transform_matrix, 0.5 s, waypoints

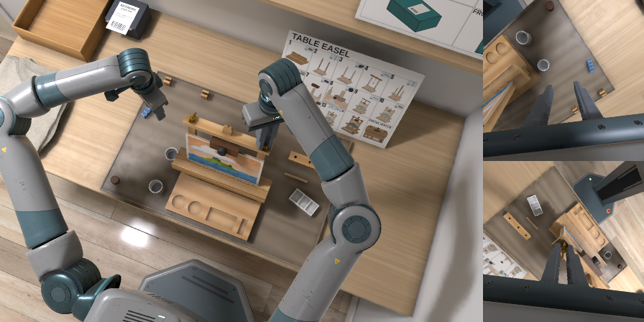R 593 -27 357, -22 -2 -98, -70 70 14, 13. L 589 313 236, 0 0 -100, 41 91 0, 44. Camera 235 -135 1455, 25 12 -96, 43 -90 0
right matrix: -0.680 -0.701 -0.216 0.593 -0.715 0.699 -0.015 -0.027 0.161 0.144 -0.976 0.357; gripper: 0.013
left matrix: -0.913 0.407 -0.001 0.589 0.407 0.913 0.000 0.313 0.001 -0.001 -1.000 0.236; gripper: 0.044

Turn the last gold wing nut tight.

right matrix: -0.932 0.293 -0.214 0.593 0.303 0.953 -0.016 -0.028 0.199 -0.079 -0.977 0.358; gripper: 0.000
left matrix: -0.911 0.412 -0.013 0.588 0.412 0.911 0.000 0.313 0.012 -0.005 -1.000 0.236
